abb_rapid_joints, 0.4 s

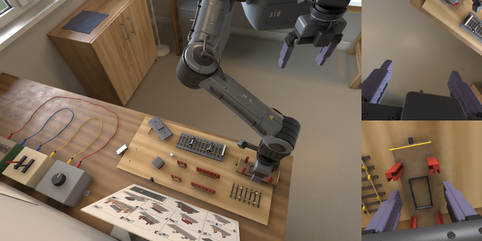R joints 82 23 -110 82 -66 -4 83, 504 -136 843, 0 0 -100, -91 40 0, 68. L joints 141 4 -104 113 -57 42 -154, 316 -55 1202, 0 0 -100, 0 -100 0, 94. Torso joints 620. Base. Camera 773 -367 1611, -56 -7 -83, 1 100 -9
T_ROB_R: MoveAbsJ [81.8,22.9,-109.7,81.9,-66.3,-4.2,83.2], vmax, fine, tool0;
T_ROB_R: g_MoveTo 67.9;
T_ROB_L: MoveAbsJ [140.9,3.6,-103.9,113.3,-57.2,42.0,-153.9], vmax, fine, tool0;
T_ROB_L: g_MoveTo 94.0;
Set_torso [619.6];
Set_base [0.0,0.0,0.0];

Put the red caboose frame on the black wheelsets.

T_ROB_R: MoveAbsJ [80.7,22.5,-110.0,80.7,-65.2,-4.7,82.4], vmax, fine, tool0;
T_ROB_R: g_MoveTo 27.9;
Set_base [0.0,0.1,0.0];
